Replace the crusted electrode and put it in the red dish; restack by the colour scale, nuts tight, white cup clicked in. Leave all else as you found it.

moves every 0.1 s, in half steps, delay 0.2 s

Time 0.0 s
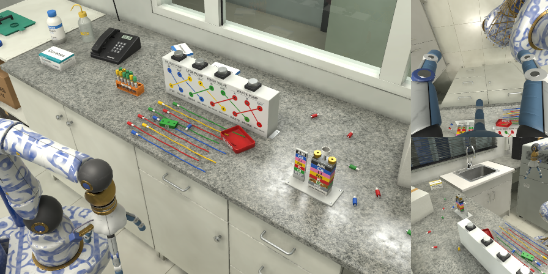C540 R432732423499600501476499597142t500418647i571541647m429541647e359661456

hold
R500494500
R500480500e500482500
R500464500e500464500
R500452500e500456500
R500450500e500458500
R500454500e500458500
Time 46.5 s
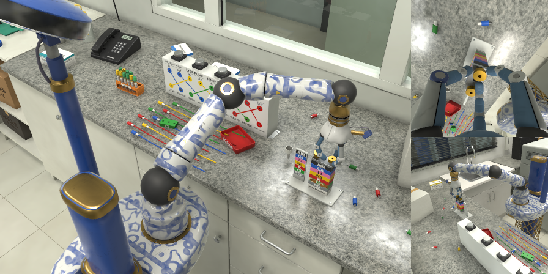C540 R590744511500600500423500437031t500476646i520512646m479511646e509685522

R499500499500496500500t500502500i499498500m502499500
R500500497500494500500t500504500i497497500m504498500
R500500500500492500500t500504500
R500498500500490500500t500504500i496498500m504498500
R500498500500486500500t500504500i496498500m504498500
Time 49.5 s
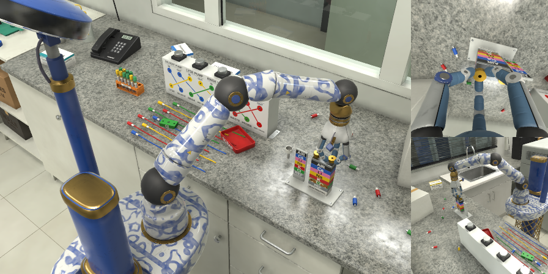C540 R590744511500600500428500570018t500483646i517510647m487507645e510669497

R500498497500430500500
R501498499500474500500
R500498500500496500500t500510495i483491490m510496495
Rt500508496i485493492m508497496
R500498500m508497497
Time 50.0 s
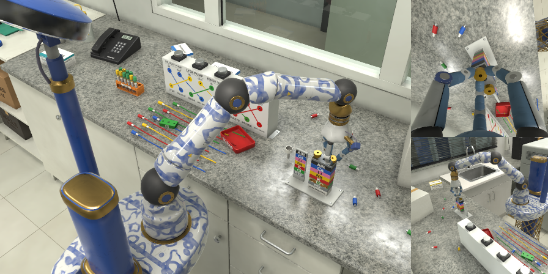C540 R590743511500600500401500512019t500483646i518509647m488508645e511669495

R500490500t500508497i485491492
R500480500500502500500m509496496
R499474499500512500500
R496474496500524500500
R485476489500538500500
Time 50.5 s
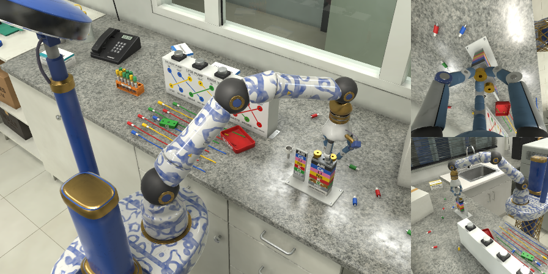C540 R590740511500600500401500513019t500483646i517511647m486508646e510668494

R474482478500552500500
R460500464500572500500i485490492m511496495
R450520454501588501500t500510496i483490491m512495494e455466499
R447536451501598501500t500511495i482489490m514494493
R448546453500604503500t500512494i481488488m514494492
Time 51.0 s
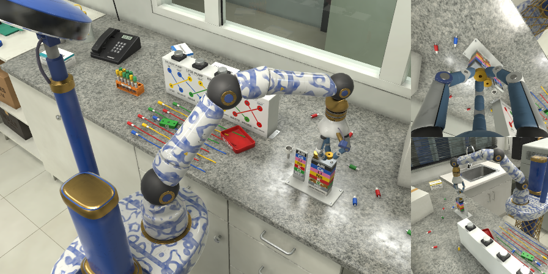C540 R583738505501600500419501559019t500483646i517511647m486508646e502661493

R451556455499604501500
R454562458500604500500i482488489
R459568465500606500500
R465572468501606501500e501506523
R471578473501604501500e510516531
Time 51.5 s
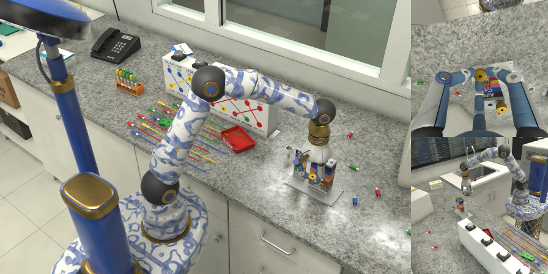C540 R570752493501600500502500600018t500483646i516511647m486507646e495657494

R475580477500604500500
R482578484499600501500
R488572489500590500500
R494556495500570500500
R496540496500548500500
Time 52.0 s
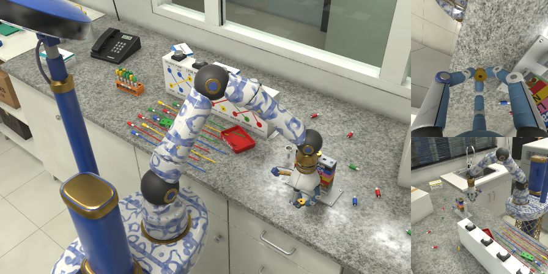C540 R563773487500600500582500557018t500483646i516511647m486507646e500664503

R499528499500524500500i481488489m514495493
R500518500500508500500t500510496i484490491m511497495
R500508500t500508497i486491493m509498497
hold
Rt500508496i486491492
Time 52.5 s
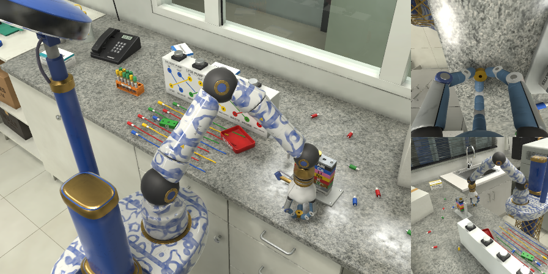C540 R563782486500600500596500529019t500483646i516511647m486507646e503667505

Rm510497495
Rt500506497i489493494m508498496
Rt500502499i496497498m503499499
R500498500t500499500i501500500m499500500
R500496500t500499500i501500500m499501500
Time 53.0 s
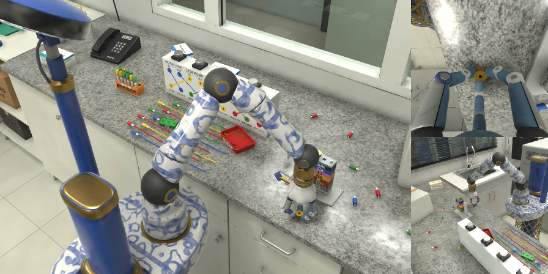C540 R563782487500600500595500530019t500483646i516512647m486508646e503667505

R500494500t500498500i501501500m498501500
R500488500t500498500i502501500m498502500
R500482500500502500500t500495500i504502500m495503500
R500474500500510500500i503501500m495503500
R500466500500522500500i502499499
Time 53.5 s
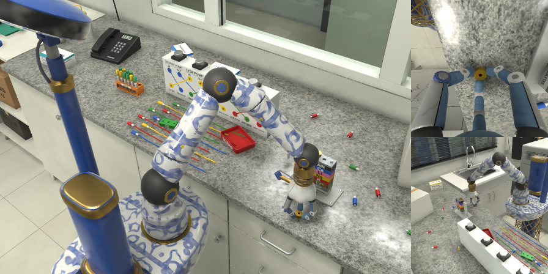C540 R563780487500600500596500530026t500480646i519513647m483509647e502666505

R500454503500544500500
R502442504500566500500i500499500e473492521
R505430510500586500500e470496527
R508422518500598500500e471498528
R511422524500604500500e476504532
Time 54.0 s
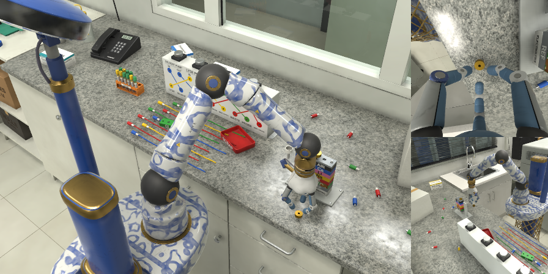C540 R563768487500600500600500490033t500476646i521513647m479512647e495663508

R515424530500606500500e483512536
R523430540500604500500e492522539
R526434548503606500500e500530541
R529444557503606500500
R532454562500606500500
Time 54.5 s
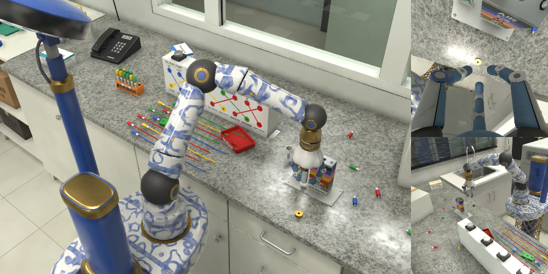C540 R567748495500600500550500413033t500476646i521513647m478512647e491667518

R535466568500604500500
R537478572501602499500
R534490566503592500500
R529500554501576501500e528544520
R520506535500554500500
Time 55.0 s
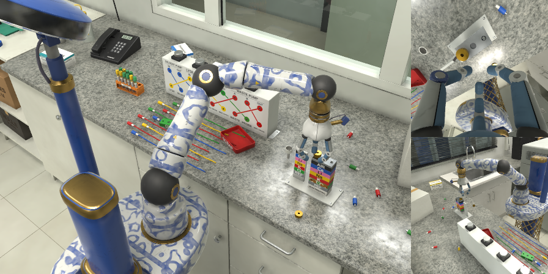C540 R576738513500600500458500409033t500476646i521513647m478512647e497678526

R511510521501534499500
R503506508501516499500
hold
hold
hold
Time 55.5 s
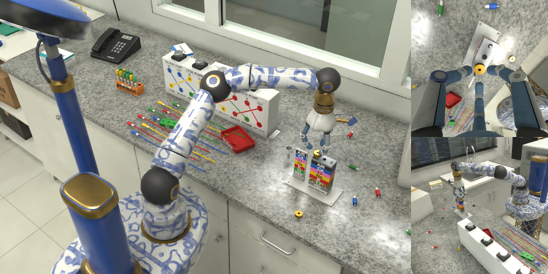C540 R580739520500600500428500430033t500476646i521513647m478512647e499683529

hold
R500506500
R500514497
R500520497
R500522500
R499520501
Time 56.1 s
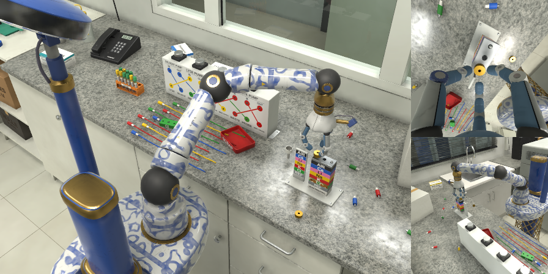C540 R580741519500600500428500430033t500476646i521513647m478512647e499684529

R500516500
hold
hold
hold
R500500500500498500500t500502500i497498500m503499500
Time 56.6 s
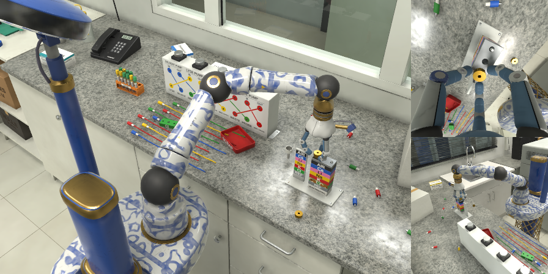C540 R580745519500600500428500430033t500476646i521513647m478512647e499685530

R500500500500496500500t500504500i495497500m505498500
R500500500500496500500t500504500
R500500500500496500500t500504501i495497500m505497500
R500500500500492500500t500504501i495497500m505497500
R500500500500486500500t500499500i500499500m505497500
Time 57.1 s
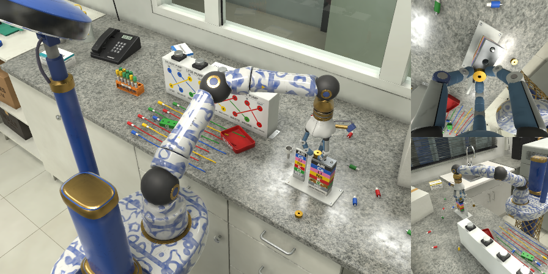C540 R580745519500600500430500428023t500480647i517510647m483510647e499685530

R500500500500478500500t500504498i495497497m504498498
R500500500500470500500t500509495i489493493m510495494
R500500500500458500500t500511495i487491493m512494493e501496496
R500498500500444500500
R500498500500420500500i489490494m512495494
